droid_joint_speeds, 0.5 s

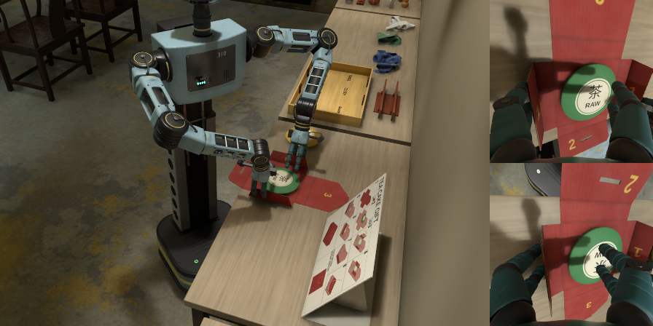R joints 75 11 -106 80 -82 58 116, 388 65 59, -23 28 -93, -58 73 36, 78, tips 19 -48 131, 19 47 131, -19 47 131, -19 -48 131. L joints 58 82 -98 128 -122 42 3, 351 241 65, 22 -29 -93, 58 -73 36, 112, tips 18 66 131, 19 -67 131, -19 -67 130, -19 66 131. Torso joints 771. Base. Camera 1393 -669 1157, -65 42 -63, 53 85 2

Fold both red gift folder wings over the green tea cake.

[0.09, -0.23, -0.06, 0.09, -0.15, 0.02, 0.40, 0.31, 0.000, 0.000, 0.000, 0.000, 0.000, 0.000, 0.000, 0.000, 0.000, 0.000, 0.000, 0.000, 0.22, -0.40, -0.02, -0.13, 0.09, 0.35, 0.20, 0.00, 0.000, 0.000, 0.000, 0.000, 0.003, 0.001, 0.000, 0.004, 0.002, 0.000, 0.000, 0.000, 0.000, 0.000, 0.000, 0.000]
